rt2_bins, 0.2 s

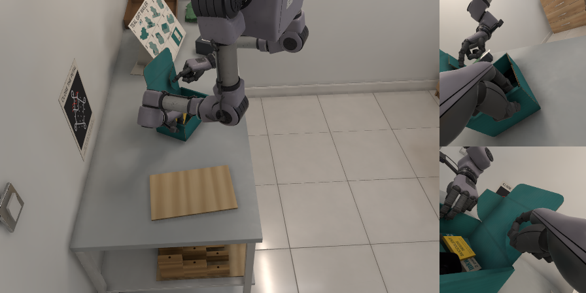R 365 -97 123, 40 50 -77, 48 60 64, 0, tips 33 78 95, 27 111 120, 5 40 64, -11 37 58, -27 36 54. L 290 99 62, 0 -21 -98, 0 98 -21, 3, tips 15 -37 124, 21 -55 126, 5 -55 125, -12 -43 55, -28 -40 50. Base. Camera -367 1013 1110, 32 -62 -72, -90 -44 -2

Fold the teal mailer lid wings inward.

0 110 107 130 123 132 153 255 128 128 128 128 128 128 128 128 128 128 128 128 128 128 128 128 128 128 128 128 128 255 128 128 128 128 128 128 128 128 128 128 128 128 128 128 128 128 128 128
